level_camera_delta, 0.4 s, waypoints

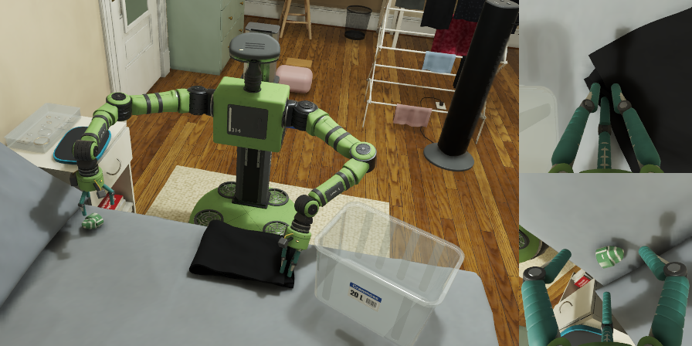R -507 1098 1281, 0 100 0, -35 0 -94, 102. L 167 1185 1093, -21 87 -44, -97 -13 21, 21. Camera 1222, 4 58 81, 100 -6 0

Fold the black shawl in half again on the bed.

R499500499 L506486492501500501490
